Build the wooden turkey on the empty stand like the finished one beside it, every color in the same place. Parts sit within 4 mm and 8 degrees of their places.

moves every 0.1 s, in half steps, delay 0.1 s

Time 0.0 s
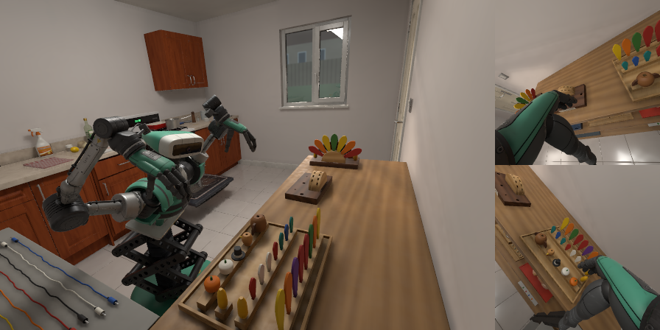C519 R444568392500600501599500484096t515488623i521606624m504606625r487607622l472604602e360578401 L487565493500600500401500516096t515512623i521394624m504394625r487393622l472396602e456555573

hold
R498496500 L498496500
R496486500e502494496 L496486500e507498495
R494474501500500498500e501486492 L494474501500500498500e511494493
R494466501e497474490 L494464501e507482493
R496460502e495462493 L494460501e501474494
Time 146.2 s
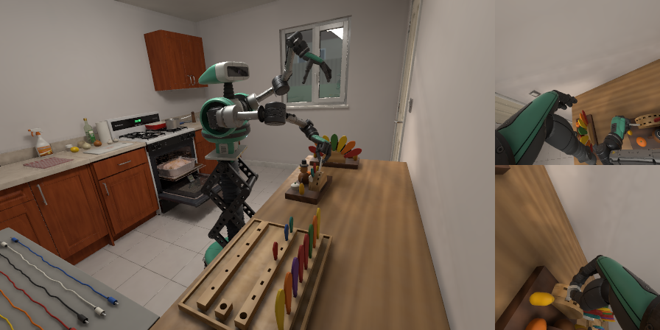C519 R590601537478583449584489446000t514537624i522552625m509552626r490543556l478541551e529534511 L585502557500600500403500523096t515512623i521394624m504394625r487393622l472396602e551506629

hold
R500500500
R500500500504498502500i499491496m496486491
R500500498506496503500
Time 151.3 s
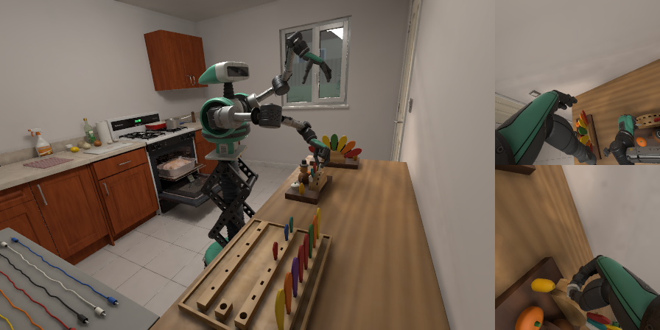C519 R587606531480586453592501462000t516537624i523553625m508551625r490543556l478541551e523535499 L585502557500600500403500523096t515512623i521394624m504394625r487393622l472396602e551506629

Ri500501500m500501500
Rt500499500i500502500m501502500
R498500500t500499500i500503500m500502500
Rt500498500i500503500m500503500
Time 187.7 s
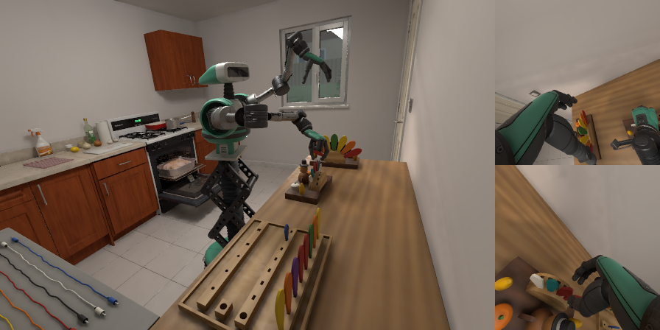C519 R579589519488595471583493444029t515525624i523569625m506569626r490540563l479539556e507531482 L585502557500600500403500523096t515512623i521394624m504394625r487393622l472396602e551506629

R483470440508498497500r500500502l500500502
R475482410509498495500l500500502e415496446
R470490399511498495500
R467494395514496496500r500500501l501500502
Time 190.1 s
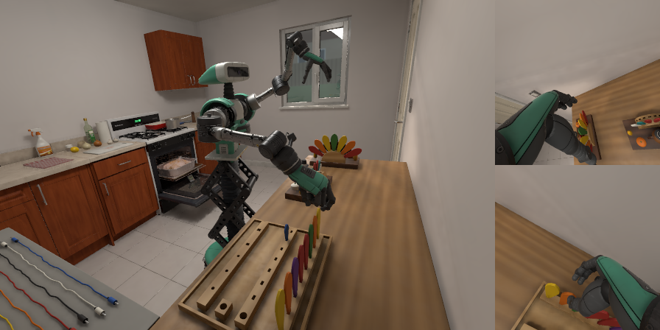C519 R546588402509598518589500454029t515525625i523569625m506569626r490540566l479539560e464536466 L585502557500600500403500523096t515512623i521394624m504394625r487393622l472396602e551506629

R497504492500502500500
hold
R500500502500500500500
R500504502t500503500i500498500m500497500
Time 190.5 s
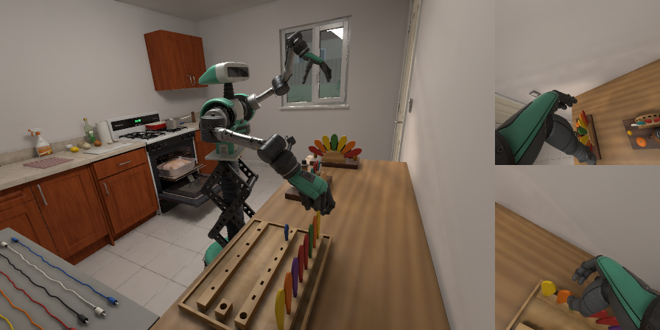C519 R545589400509598518589500454029t515525625i523569625m506569626r490540566l479539560e466537466 L585502557500600500403500523096t515512623i521394624m504394625r487393622l472396602e551506629

R498518502t500506500i500496500m500495500
R498534502m500495500
R500544502t500505500i500496500m500495500
R500544502t500504500i500496500m500495500
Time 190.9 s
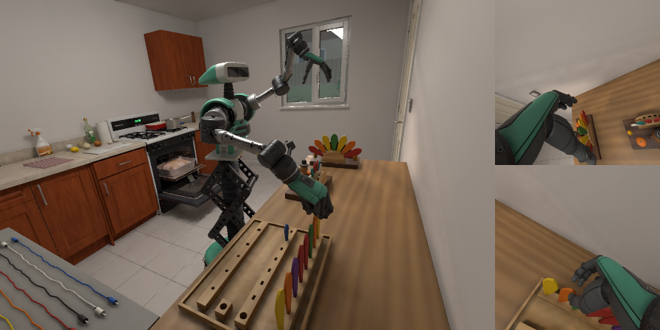C519 R545594400509598518589500454019t515530625i523565625m506564626r490540566l479539560e466538466 L585502557500600500403500523096t515512623i521394624m504394625r487393622l472396602e551506629

R500536502t500505500i500496500m500495500
R500524500t500505500i500496500m500494500
R500510500t500505500i500496500m500494500
Rt500505500i500496500m500494500
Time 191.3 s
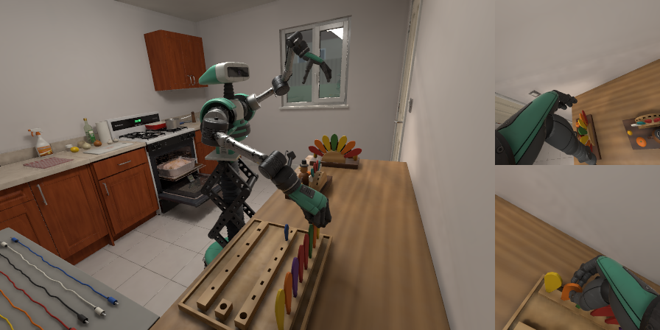C519 R545601400509598518589500454008t515536625i523560625m506557626r490540566l479539560e467540466 L585502557500600500403500523096t515512623i521394624m504394625r487393622l472396602e551506629

Rt500505500i500495500m500494500
Rt500500499i500495500m500499499
Ri500495500
Rt500509498i500498499m500495498
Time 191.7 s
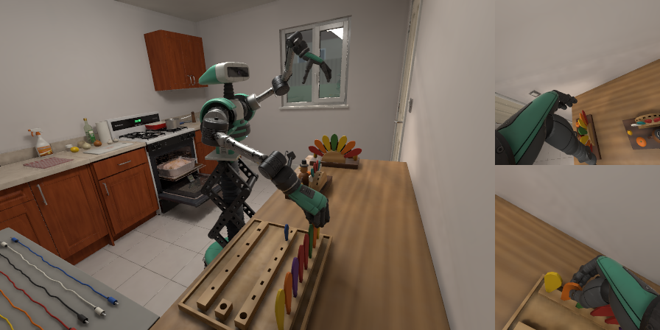C519 R545601401509598518589500454004t515536625i523555626m506554626r490540566l479539560e467540466 L585502557500600500403500523096t515512623i521394624m504394625r487393622l472396602e551506629

Rt501519494i499496497m500490496r500500498l500500498
R500496500t503528490i498492496m499487494r500500497
R500482502t503529488i497488495m499486492l501500497
R500464502t503527488m498485492r500500497l501500497
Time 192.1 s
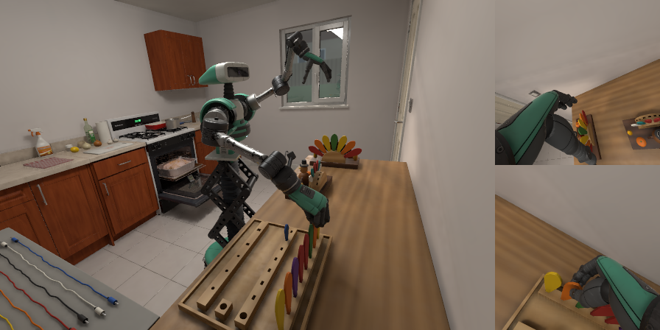C519 R545601400509598518589500454001t516539625i523556625m506554626r490540564l479539558e467540466 L585502557500600500403500523096t515512623i521394624m504394625r487393622l472396602e551506629

R498446502r500500497
R498432502t501527488l500500498
R500416502r500500497l500500498
R503404506
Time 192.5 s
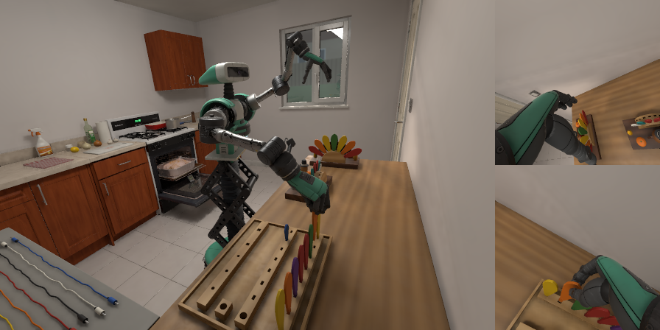C519 R545589401509598518589500454000t517539625i523555625m509553626r491540561l479539555e465538466 L585502557500600500403500523096t515512623i521394624m504394625r487393622l472396602e551506629

R507398521496500502500r499500497l500501498
R515402542494500503500
R525424570491500505500
R533450591489500507500r500501498l500501498
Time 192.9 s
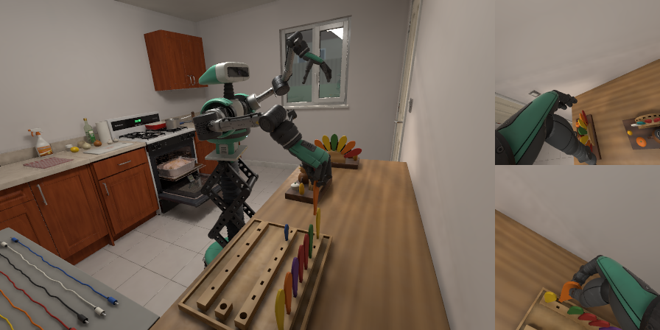C519 R548568407508599515589499454000t517539625i523555625m509553626r490540558l479540553e462534466 L585502557499600500403500523096t515512623i521394624m504394625r487393622l472396602e551506629

R541474604487502508500
R543490610487502508500
R542498612487500508500r500502499l500501499
R542498610487500506500
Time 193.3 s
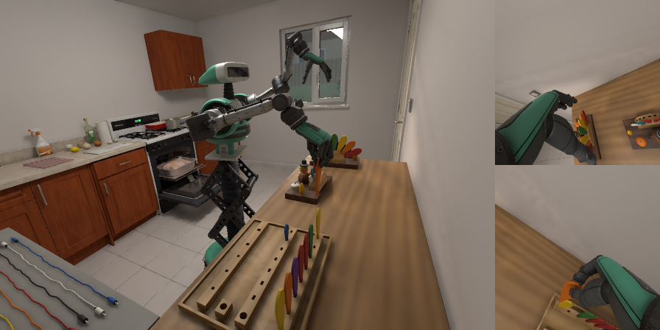C519 R556563428503600505588499453000t517539625i523555625m509553626r490541556l478541551e455534466 L585502557499600500403500523096t515512623i521394624m504394625r487393622l472396602e551506629

R542500610489500505500e516488500 Le500500498
R543500610489502507500
R543496610487502508500
R542502610487500508500
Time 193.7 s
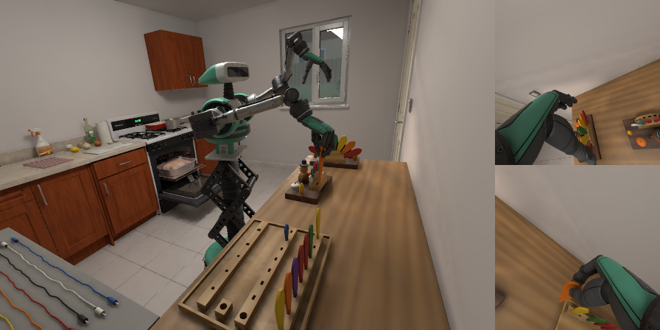C519 R565563450499600495588499452000t517539625i523555625m509553626r490543556l478542550e458533466 L585502557500600500403500523096t515512623i521394624m504394625r487393622l472396602e551506629

R542500610487500508500
R541500608487500508500
R543500608487502508500i499489496m496484491e581468516
R543500610487502506500e585464524
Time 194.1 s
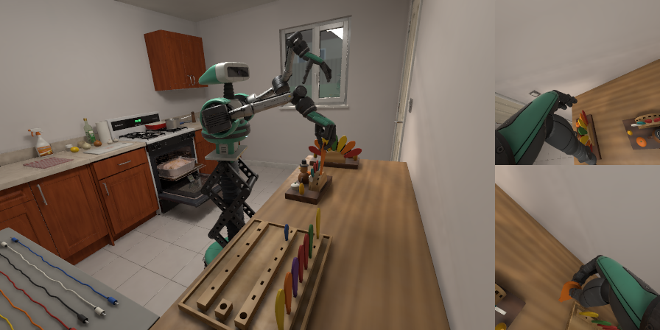C519 R573563473493599485588499452000t517539625i523555625m509553626r490543556l478542550e471529467 L585502557500600500403500523096t515512623i521394624m504394625r487393622l472396602e551506629

R542498610485500506500e588464532
R542500610485500508500t501527488i498490496m499486493e594466541
R541500608487502508500
R541500608487502508500
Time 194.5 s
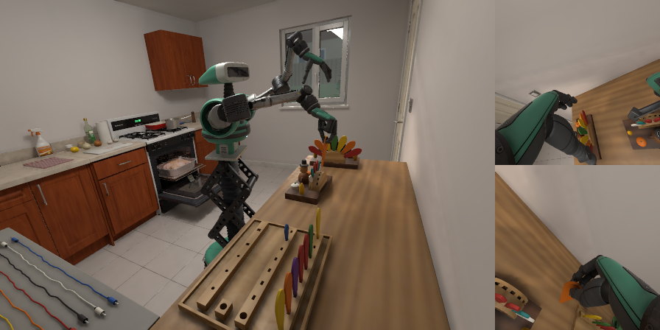C519 R582563496488596475587498451000t517539625i524555625m503553626r490543556l478542550e490521473 L585502557500600500403500523096t515512623i521394624m504394625r487393622l472396602e551506629

R541500608487500506500t500527488i497489495m503489494
R543500610487500506500e590478582
R543504610487500506500
R541512608487500506500
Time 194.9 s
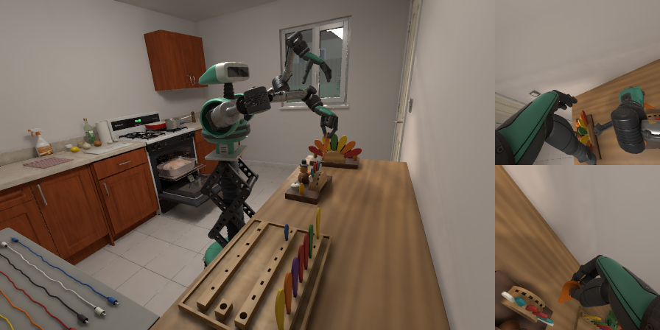C519 R591564518484592465587497451000t517540625i524556625m503553626r490543556l478542550e510516488 L585502557500600500403500523096t515512623i521394624m504394625r487393622l472396602e551506629

R536536598487502506500t499526488i498487495m502487493
R530558581489502505500
R518580546e534532548
R506590513t497527488i497489496m497486492e516536514
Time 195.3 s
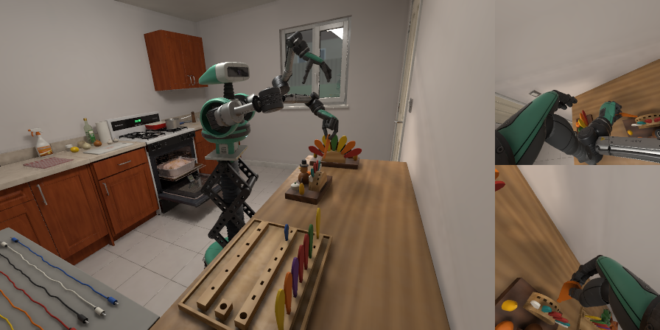C519 R598573537479588458587497450000t517539625i525555625m509553626r490543556l478542550e525519507 L585502557500600500403500523096t515512623i521394624m504394625r487393622l472396602e551506629

R495576491e505530495
R490552487
R495524491
R498508496
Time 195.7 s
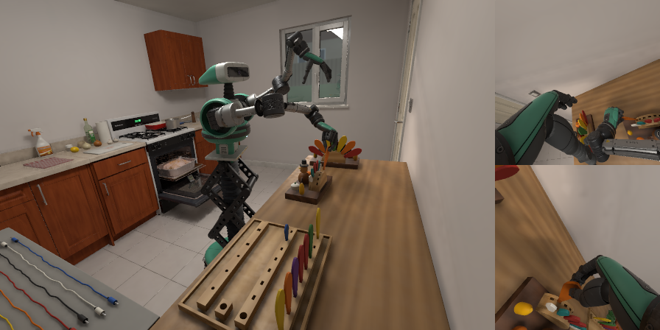C519 R597587536479588458587496450000t517539625i525555625m509553626r490543556l478542550e527525509 L585502557500600500403500523096t515512623i521394624m504394625r487393622l472396602e551506629

hold
hold
hold
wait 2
R500496500498500500500
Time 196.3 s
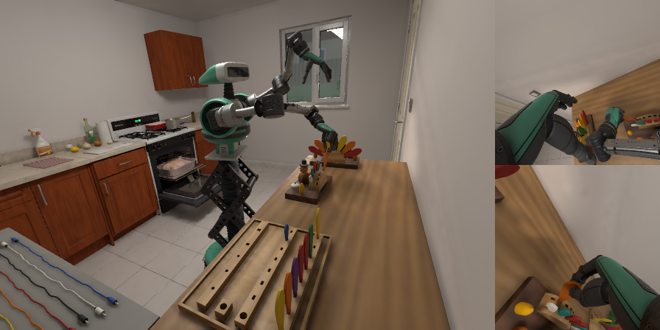C519 R597587536480588458587496450000t517539625i525555625m509553626r490543556l478542550e527525508 L585502557500600500403500523096t515512623i521394624m504394625r487393622l472396602e551506629

Rt499527488m496485492
hold
hold
Rm500487493
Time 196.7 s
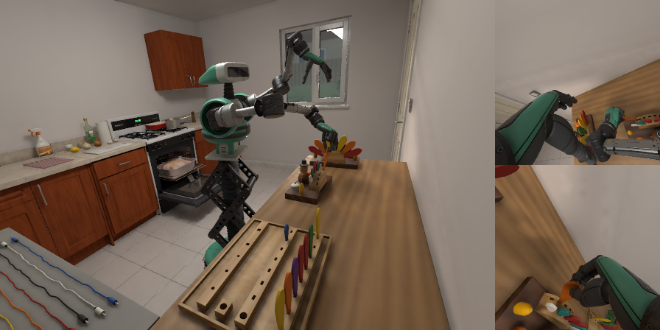C519 R597587536479588457587496450000t516539625i525555625m504553626r490543556l478542550e527525508 L585502557500600500403500523096t515512623i521394624m504394625r487393622l472396602e551506629

R498502498502498500500
R498504498502492502500
R498504496502490504500
R498504496501488506500
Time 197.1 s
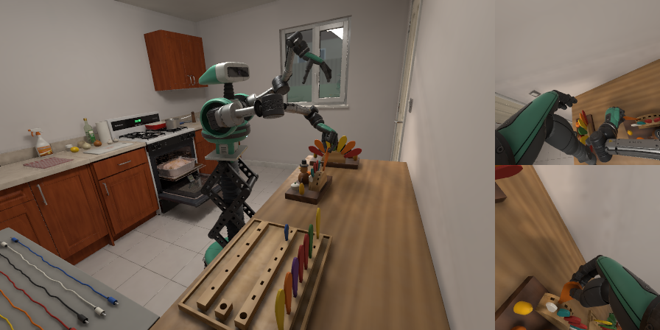C519 R597587536480588457588497453000t516539625i525555625m505553626r490543556l478542550e526525507 L585502557500600500403500523096t515512623i521394624m504394625r487393622l472396602e551506629

R498504496500492504500
R497506494500496502500
R497508494
R495508495
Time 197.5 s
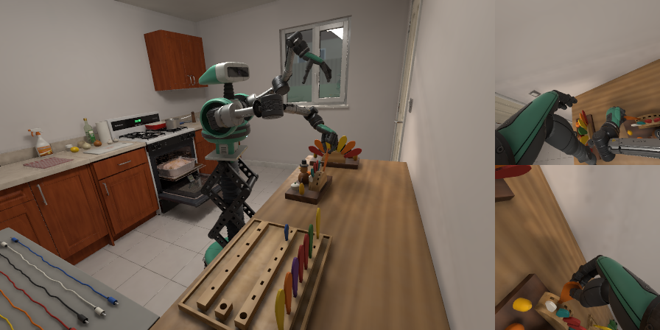C519 R596589535480588457591500458000t516539625i525555625m505553626r490543556l478542550e525525505 L585502557500600500403500523096t515512623i521394624m504394625r487393622l472396602e551506629

R495506495
R495506495i496488495
R497508494
R497508494
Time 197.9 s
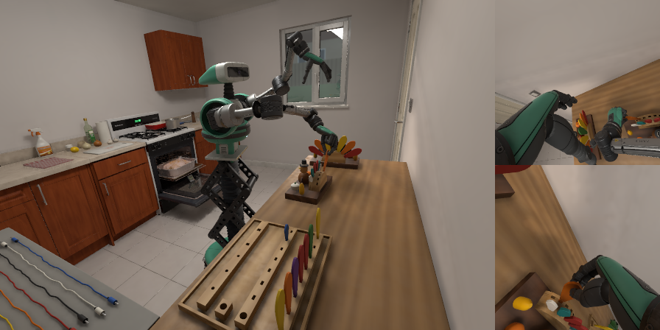C519 R595590534480588457591500458000t515539625i524555625m505553626r490543556l478542550e525526504 L585502557500600500403500523096t515512623i521394624m504394625r487393622l472396602e551506629

R495508495
R495506495
R495506495
R495508495
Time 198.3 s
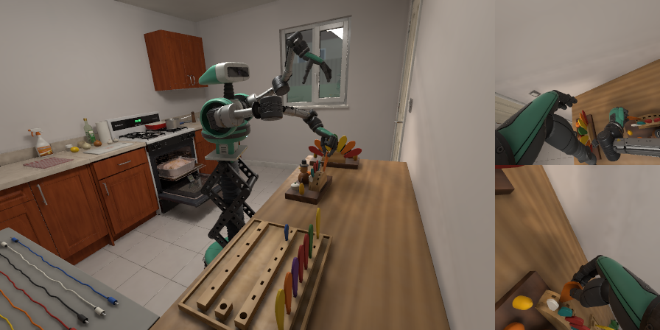C519 R595592532480588457591500458000t515539625i523556625m505553626r490543556l478542550e524527503 L585502557500600500403500523096t515512623i521394624m504394625r487393622l472396602e551506629

R495508495
R495508495
R497506494
hold
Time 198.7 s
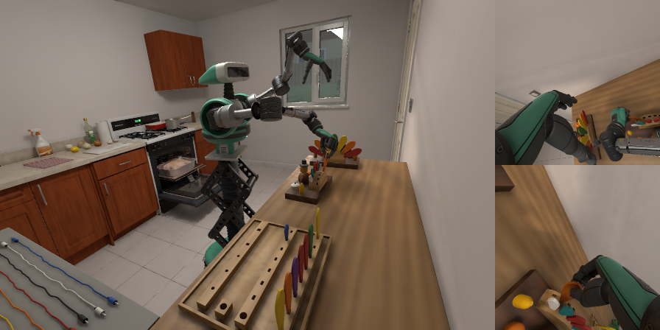C519 R594593531480588457591500458000t515539625i523556625m505553626r490543556l478542550e524527502 L585502557500600500403500523096t515512623i521394624m504394625r487393622l472396602e551506629

R500498500
hold
hold
hold
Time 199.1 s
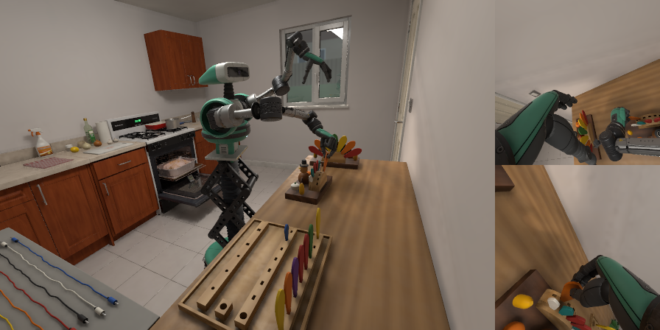C519 R594593531480588457591500458000t515539625i523556625m505553626r490543556l478542550e524528502 L585502557499600500403500523096t515512623i521394624m504394625r487393622l472396602e551506629

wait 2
Rt500515494i499493497m500492496
R500498500t500501500i500499500m500499500
Rt500499500i500501500m500501500
Rt500499500i500502500m500502500
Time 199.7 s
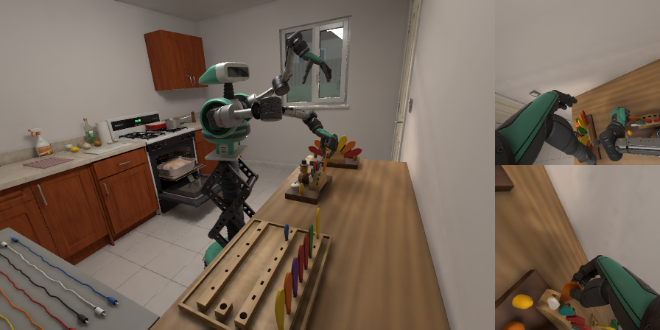C519 R594593531480588457591500458002t515538625i523556625m504554627r490543556l478542550e524527502 L585502557500600500403500523096t515512623i521394624m504394625r487393622l472396602e551506629

Rt500499500i500502500m500502500
R500498502t500498500i500503500m500502500
Rt500493499i500507500m500508499r500498502l500499501
R502494504t500489499i500512500m501513499r500498506l501498505
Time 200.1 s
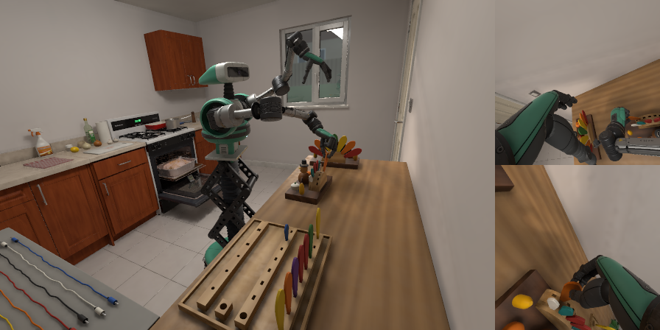C519 R594593531480588457591500458006t515536625i523558626m505556627r490543556l478542550e524527502 L585502557500600500403500523096t515512623i521394624m504394625r487393622l472396602e551506629

R507484511i500509500m501511499r500500505l500498504
R510472519i500504500r500499503l501499506
R513464525m501501500r500500502
R513462521m501500500r500500502l501499504
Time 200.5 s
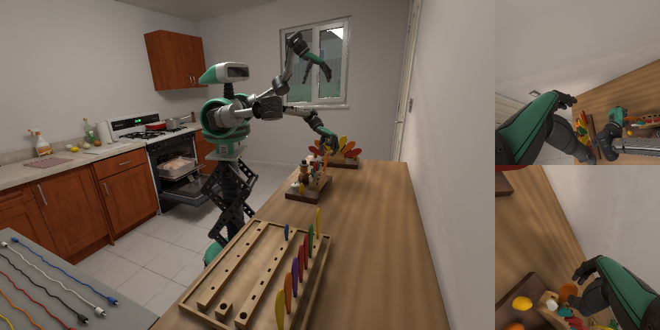C519 R595590534480588457591500458028t515526624i523569626m505569626r490541561l478540555e525527504 L585502557500600500403500523096t515512623i521394624m504394625r487393622l472396602e551506629

R501466492502500500500r500500502l500500502
R487474455504500498500r500500502
R471486423506500497500r500500502l500500501e456490433
R462496406506502497500r500500502e442492422
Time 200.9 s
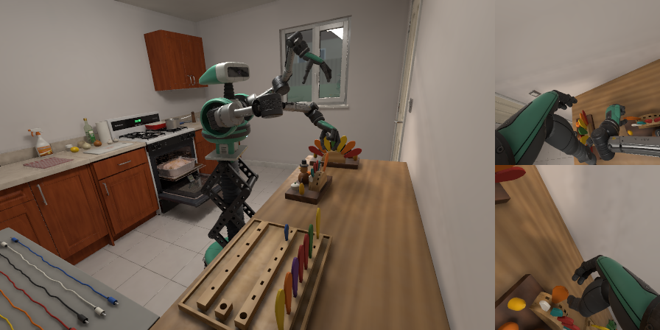C519 R596583532481589458591500458028t515525624i523568626m506569626r490541564l479539559e523524502 L586502558499600500403500523096t515512623i521394624m504394625r487393622l472396602e551506629

R457502398506502497500e432498420
R457502398e426500424
R458502400504500500500e423506431
R460500400506502497500e420510437
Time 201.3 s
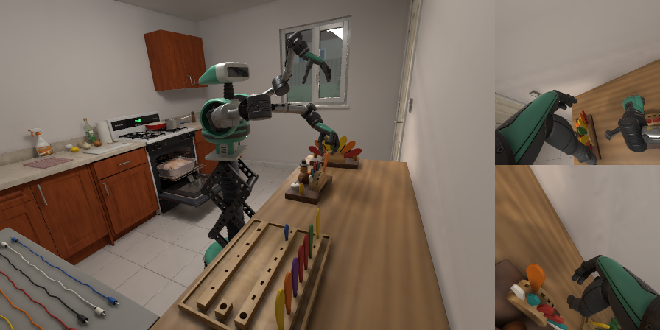C519 R588583511482590461590499457028t515525624i523568626m506569626r490541565l479539560e509523485 L585502557499600500403500523096t515512623i521394624m504394625r487393622l472396602e551506629

R459502398506502497500e417514444
R459500398506502497500e416514452
R460500400e414516458
R460500400504500498500e420516467
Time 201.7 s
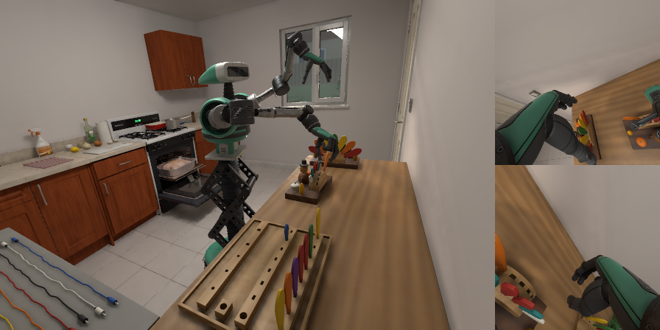C519 R579583490483592465590499456028t515525624i523568626m506569626r490541565l479539560e492526473 L585502557500600500403500523096t515512623i521394624m504394625r487393622l472396602e551506629

R458500400506500499500
R459496398506502497500
R459500398506502497500
R460502400504502498500
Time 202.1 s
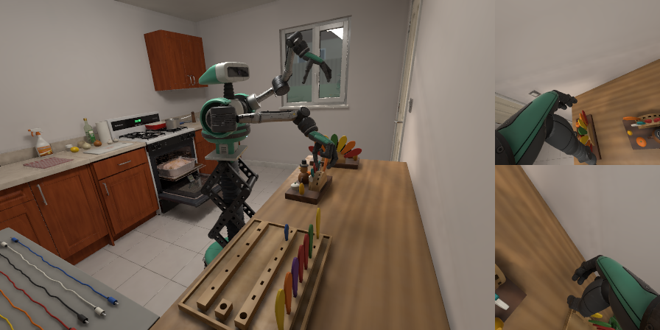C519 R571583469485594469590500456028t515525624i523568626m506569626r490541565l479539560e475530467 L585502557500600500403500523096t515512623i521394624m504394625r487393622l472396602e551506629

R460500400504502498500
R460500400506500497500
R459500398506500497500
R460504400504502498500
